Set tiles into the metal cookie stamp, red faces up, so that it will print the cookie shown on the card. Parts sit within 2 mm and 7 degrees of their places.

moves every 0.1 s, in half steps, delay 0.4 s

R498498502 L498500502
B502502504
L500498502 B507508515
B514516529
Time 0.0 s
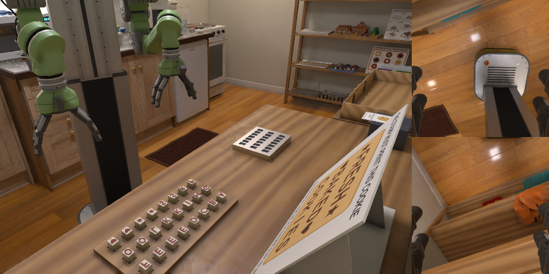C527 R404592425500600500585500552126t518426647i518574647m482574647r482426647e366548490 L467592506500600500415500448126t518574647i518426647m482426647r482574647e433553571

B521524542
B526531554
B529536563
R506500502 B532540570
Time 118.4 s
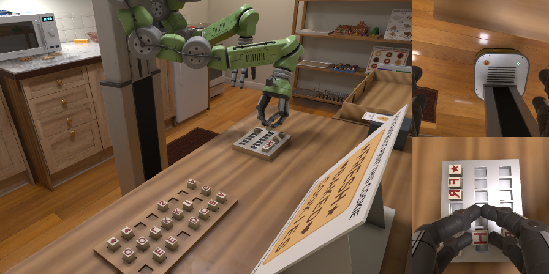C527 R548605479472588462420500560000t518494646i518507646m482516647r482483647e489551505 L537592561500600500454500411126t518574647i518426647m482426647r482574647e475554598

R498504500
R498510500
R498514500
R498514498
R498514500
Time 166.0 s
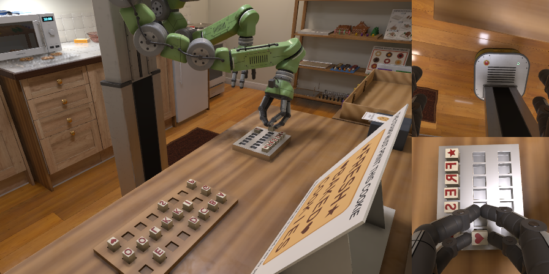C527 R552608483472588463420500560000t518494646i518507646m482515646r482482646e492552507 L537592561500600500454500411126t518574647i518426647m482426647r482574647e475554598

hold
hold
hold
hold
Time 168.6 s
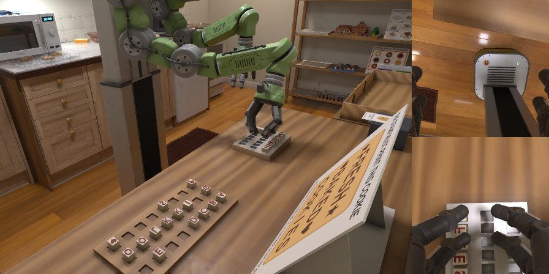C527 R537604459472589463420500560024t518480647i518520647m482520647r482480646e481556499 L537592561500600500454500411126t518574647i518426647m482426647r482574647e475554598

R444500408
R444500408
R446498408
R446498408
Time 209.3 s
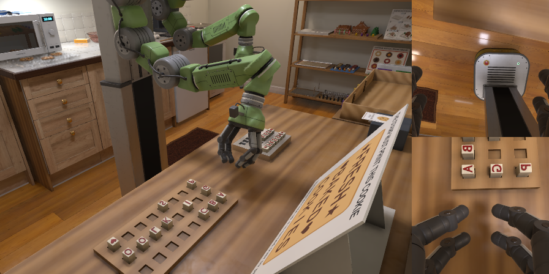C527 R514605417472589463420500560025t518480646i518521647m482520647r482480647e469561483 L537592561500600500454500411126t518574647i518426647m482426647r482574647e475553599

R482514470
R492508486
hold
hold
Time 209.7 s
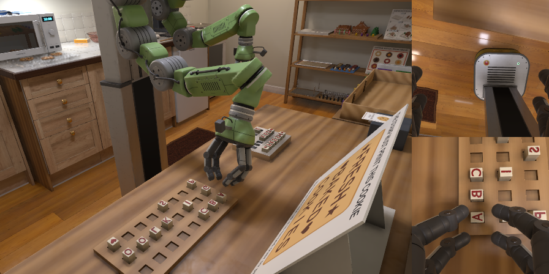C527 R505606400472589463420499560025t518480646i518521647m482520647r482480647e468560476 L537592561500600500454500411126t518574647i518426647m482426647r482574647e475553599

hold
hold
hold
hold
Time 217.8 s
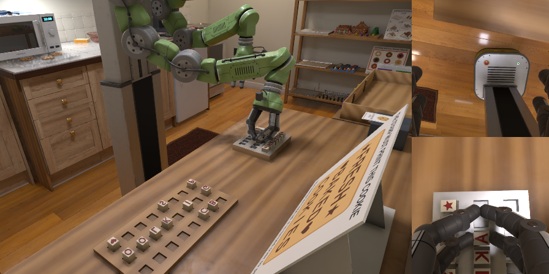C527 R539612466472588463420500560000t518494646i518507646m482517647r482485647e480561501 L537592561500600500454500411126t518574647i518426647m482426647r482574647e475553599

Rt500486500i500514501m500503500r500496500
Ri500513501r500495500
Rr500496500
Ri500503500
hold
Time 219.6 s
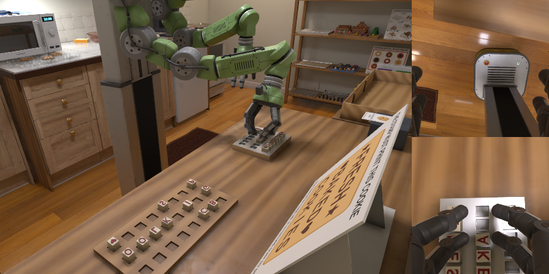C527 R538606464472589463420500560026t518479646i518521647m482521646r482479647e480558500 L537592561500600500454500411126t518574647i518426647m482426647r482574647e475553599

R452498410
R450500410
R452500410
R452498410
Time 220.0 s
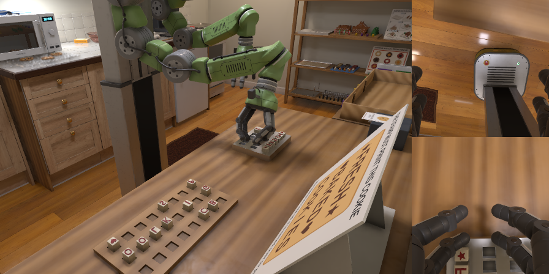C527 R529604448472589463420500560026t518479646i518521647m482521646r482479647e475559495 L537592561500600500454500411126t518574647i518426647m482426647r482574647e475553599

R452498410
R452498410
R452498410
R452498410
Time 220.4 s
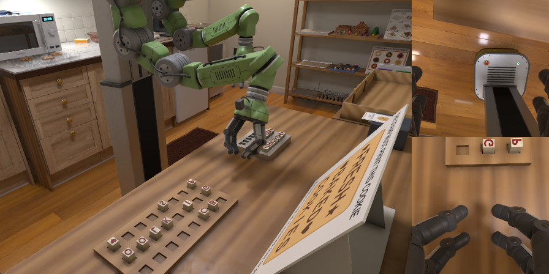C527 R519605428472589463420500560026t518479646i518521647m482521646r482479647e470561489 L537592561500600500454500411126t518574647i518426647m482426647r482574647e475553599

R452500412
R456506422
R462512432
R472516450
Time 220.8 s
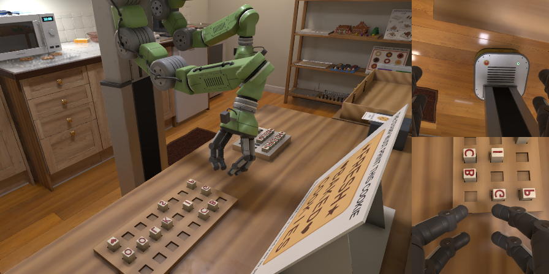C527 R508605408472589463420500560026t518479646i518521647m482521646r482479647e468561481 L537592561500600500454500411126t518574647i518426647m482426647r482574647e475553599

R482514468
R490508486
hold
hold
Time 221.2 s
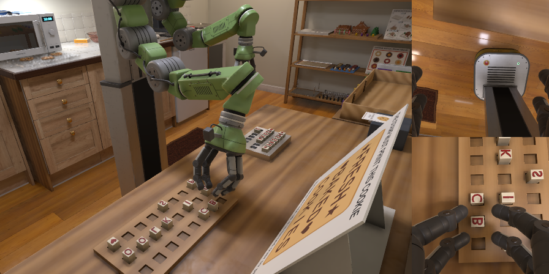C527 R499607391472589463420499560026t518479646i518521647m482521646r482479647e466560472 L537592561500600500454500411126t518574647i518426647m482426647r482574647e475553599

hold
R500498502
hold
R500502502
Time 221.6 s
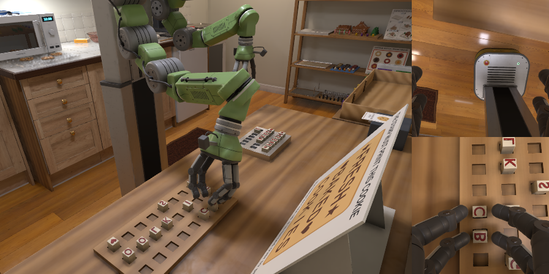C527 R498609388472588463420500560026t518479646i518521647m482521646r482479647e466560470 L537592561500600500454500411126t518574647i518426647m482426647r482574647e475553599

R500512502
R500518502
R500518502
R500514502t500504500i500495500m500495500r500505500
R500508502
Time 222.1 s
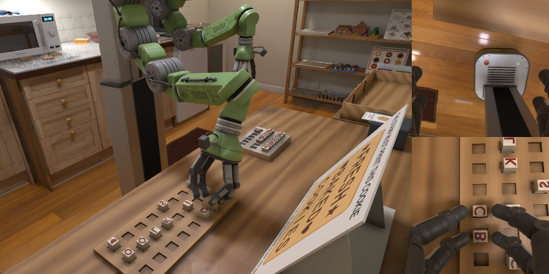C527 R498609388472588463420500560026t518479646i518521647m482521646r482479647e466560470 L537592561500600500454500411126t518574647i518426647m482426647r482574647e475553599

R498504502t500504500i500495500r500506500
Rt500504500i500495500m500495500r500506500
R498498502t500504501i500495500m500499500r500501500
Rt500504501i500495500m500500499
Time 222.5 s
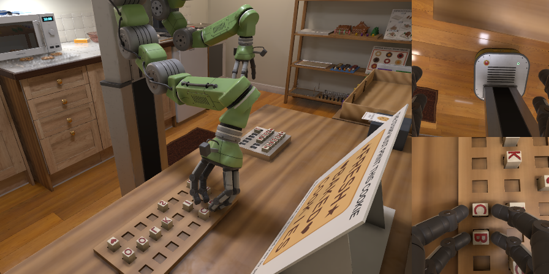C527 R498613388472588463420500560022t518481646i518519647m482519647r482481647e466561470 L537592561500600500454500411126t518574647i518426647m482426647r482574647e475553599

Rt500504500i500495500m500500499
Rt500506500i500495500
Rt500506500i500494500
Rt500505500i500494500m500500501
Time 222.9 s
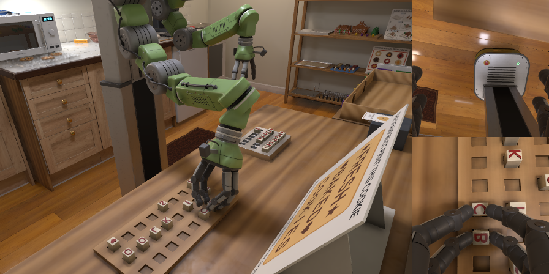C527 R498614388472588463420500560011t518486647i518513647m482517647r482484647e466561470 L537592561500600500454500411126t518574647i518426647m482426647r482574647e475553599

Rt500501499i500498499m500498500r500504499
Rt500504497i500494496m500492497r500509496
R498496502t500508495i500488493m500486494r500515494
R498492502t500510495i500485492m500483493r500518493
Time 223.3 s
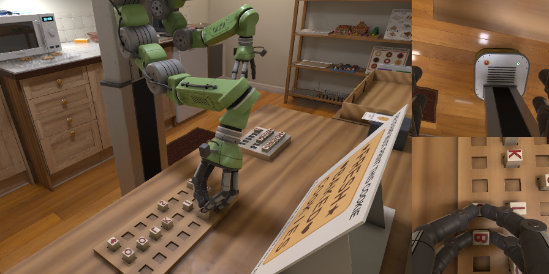C527 R498614388472588463420500560000t518492647i518507647m482518646r482483647e466561470 L537592561500600500454500411126t518574647i518426647m482426647r482574647e475553599

R500486502t500503499i500495498m500493498r500508498
R500480502t500501500i500498499m500496499r500505499
R498476502
R498474502t500501499i500498499
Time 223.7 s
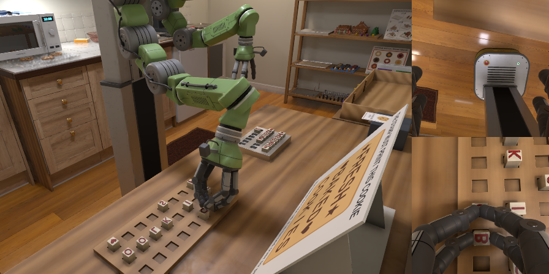C527 R498613388472588463420500560000t518494645i518505645m482516646r482485646e466561470 L537592561500600500454500411126t518574647i518426647m482426647r482574647e475553599

R498480502
hold
hold
Rt500503500i500497499
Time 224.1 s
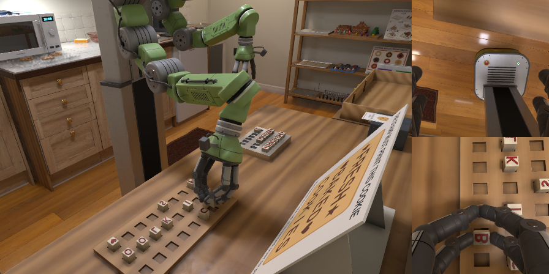C527 R498609388472588463420500560000t518493646i518506646m482517647r482485647e466561470 L537592561500600500454500411126t518574647i518426647m482426647r482574647e475553599

hold
Rt500502499
Rt500502499
R500496504
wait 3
R502490506
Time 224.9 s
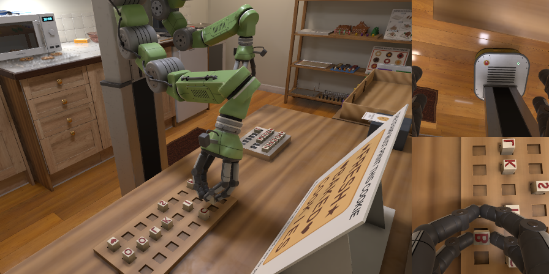C527 R498608388472588463420500560000t518493646i518506646m482517647r482485647e466560470 L537592561500600500454500411126t518574647i518426647m482426647r482574647e475553599

R504482514
R512480530
R522480546
R530488566
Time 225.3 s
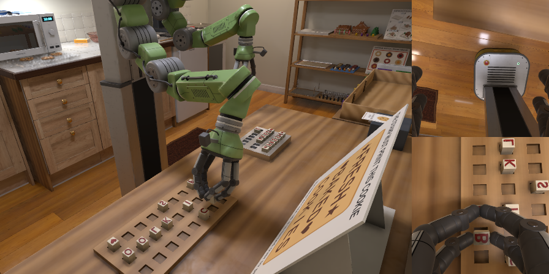C527 R498607388472588463420500560000t518493646i518506646m482517647r482485647e466560470 L537592561500600500454500411126t518574647i518426647m482426647r482574647e475553599

R538492582
R542496588
R542498590
R542500590
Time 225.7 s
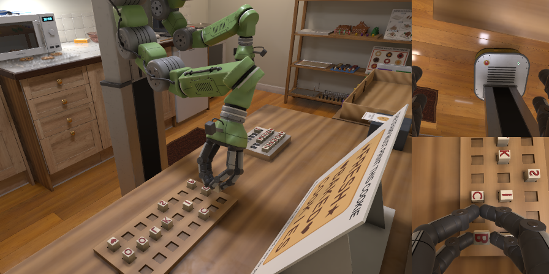C527 R502603396472588462420500560000t518493646i518506646m482517647r482485647e466560473 L537592561500600500454500411126t518574647i518426647m482426647r482574647e475553599

R542500588
R542500588
R542498588
R542498588
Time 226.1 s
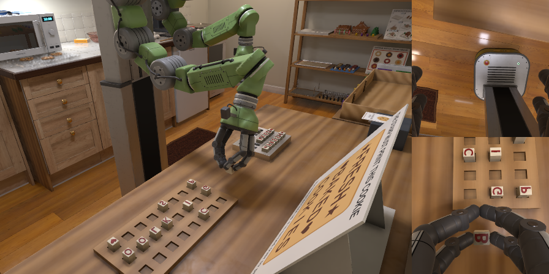C527 R511603415472588462420501560000t518493646i518506646m482517647r482485647e467561482 L537592561500600500454500411126t518574647i518426647m482426647r482574647e475553599

R542498588
R542500588
R542500586
R536504580
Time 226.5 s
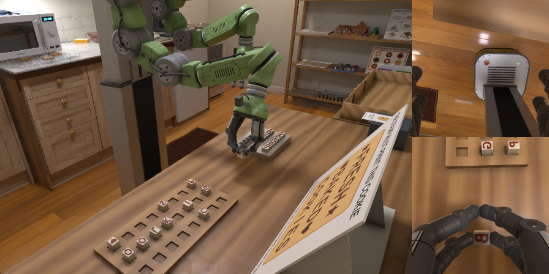C527 R521603434472588462420500560000t518493646i518506646m482517647r482485647e470561490 L537592561500600500454500411126t518574647i518426647m482426647r482574647e475553599

R530508568
R522510550
R514510534
R506504516
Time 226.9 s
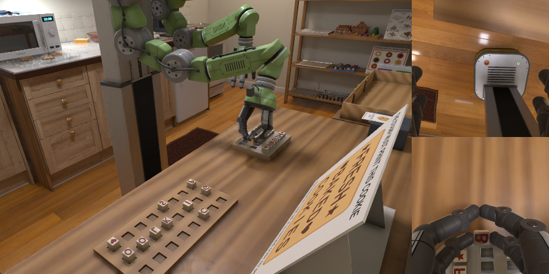C527 R531603452472588462420500560000t518493646i518506646m482517647r482485647e474559496 L537592561500600500454500411126t518574647i518426647m482426647r482574647e475553599

R500500504
hold
hold
hold
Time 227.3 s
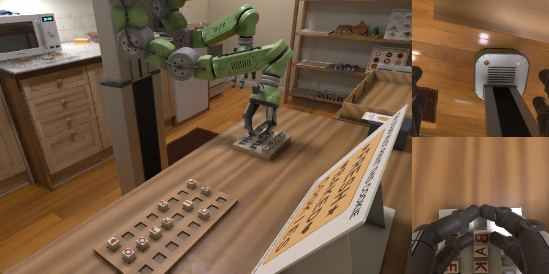C527 R536605462472588462420500560000t518493646i518506646m482517647r482485647e478559499 L537592561500600500454500411126t518574647i518426647m482426647r482574647e475553599

hold
hold
R498500498
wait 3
R500504500
R500508500
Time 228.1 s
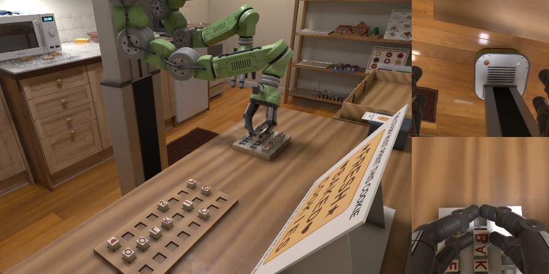C527 R536605462472588463420500560000t518493646i518506646m482517647r482485647e478559499 L537592561500600500454500411126t518574647i518426647m482426647r482574647e475553599

R500512500
R498516500
R498518500
R498514500
R498510500
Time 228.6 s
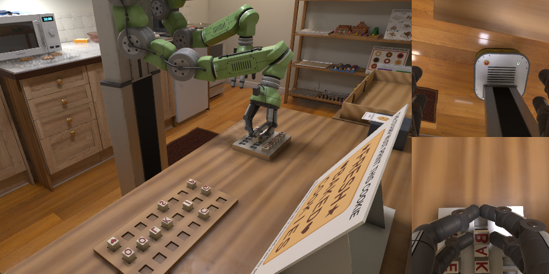C527 R536607462472588463420500560000t518493646i518506646m482517647r482485647e478559499 L537592561500600500454500411126t518574647i518426647m482426647r482574647e475553599

R498508502
R498504500
R498500500
hold
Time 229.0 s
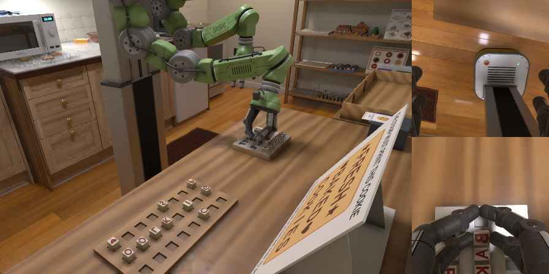C527 R536610462472588463420500560000t518493646i518506646m482517647r482485647e478561499 L537592561500600500454500411126t518574647i518426647m482426647r482574647e475553599

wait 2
Rt500499499i500500499m500497498r500503498
Rt500493500i500507500m500500499r500499499
Rt500488501i500513501m500502500r500496500
Rt500489501i500513501m500502501r500495500
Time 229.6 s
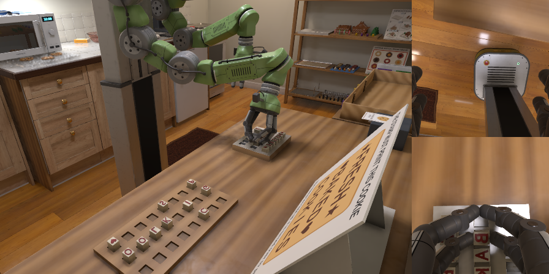C527 R536612462472588463420500560000t518493646i518506646m482517647r482485647e478562499 L537592561500600500454500411126t518574647i518426647m482426647r482574647e475553599

Rm500502501
Rr500498500
hold
hold
hold
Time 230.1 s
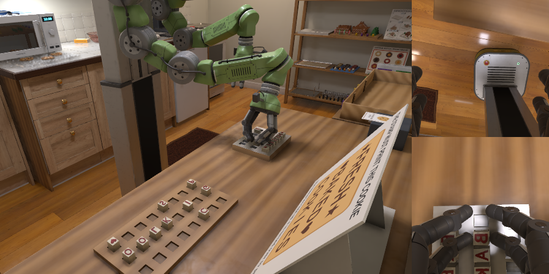C527 R536612462472588463420500560018t518482647i518516646m482519646r482482647e478562499 L537592561500600500454500411126t518574647i518426647m482426647r482574647e475553599

R498490500
R498480500
R494474496
R486472488
R474476472
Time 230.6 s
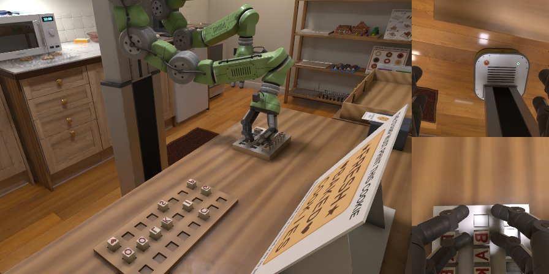C527 R536611462472588463420500560024t518480647i518520647m482520647r482480646e478562499 L537592561500600500454500411126t518574647i518426647m482426647r482574647e475553599

R460482456
R446490440
R434498426
R430500420
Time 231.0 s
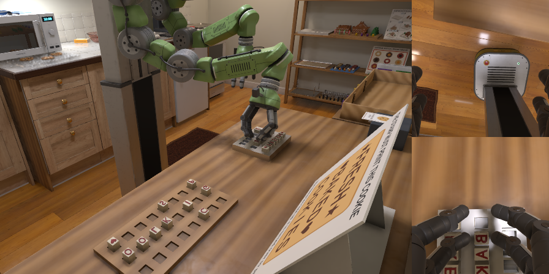C527 R535607461472588463420500560024t518480647i518520647m482520647r482480646e477560499 L537592561500600500454500411126t518574647i518426647m482426647r482574647e475553599

R430498420
R430500422
R430500422
R430498420
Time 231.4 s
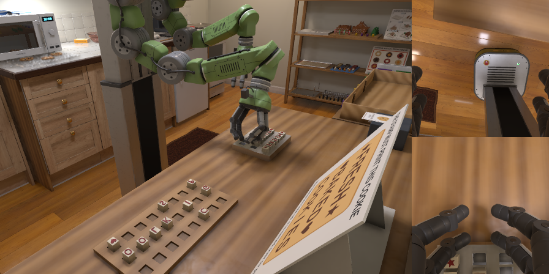C527 R524604448472589463420500560024t518480647i518520647m482520647r482480646e469561496 L537592561500600500454500411126t518574647i518426647m482426647r482574647e475553599

R432498420
R430500422
R430500422
R430498422
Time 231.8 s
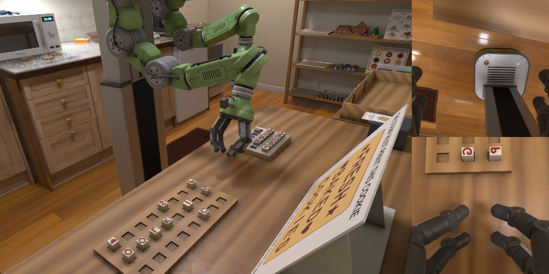C527 R509604431472589463420500560024t518480647i518520647m482520647r482480646e461564492 L537592561500600500454500411126t518574647i518426647m482426647r482574647e475553598

R430498422
R432498422
R432498422
R430498422
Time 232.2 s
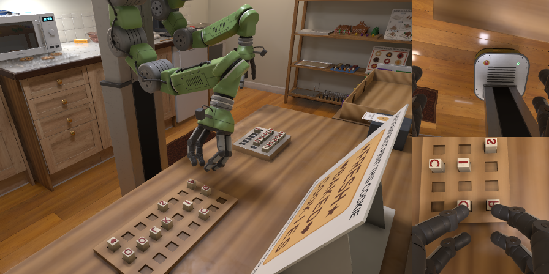C527 R494605413472589463420500560024t518480647i518520647m482520647r482480646e456566488 L537592561500600500454500411126t518574647i518426647m482426647r482574647e475553598

R430498422
R432498422
R432496422
R432496422
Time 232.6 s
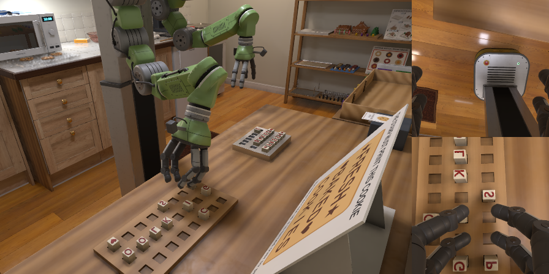C527 R478605396472589463420500560024t518480647i518520647m482520647r482480646e453565481 L537592561500600500454500411126t518574647i518426647m482426647r482574647e475553598

R432498424
R438504430
R448512440
R462514456
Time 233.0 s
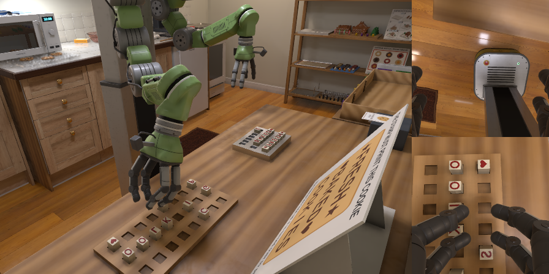C527 R463605379472589463420500560024t518480647i518520647m482520647r482480646e450563471 L537592561500600500454500411126t518574647i518426647m482426647r482574647e475553598

R476514472
R488508488
hold
hold
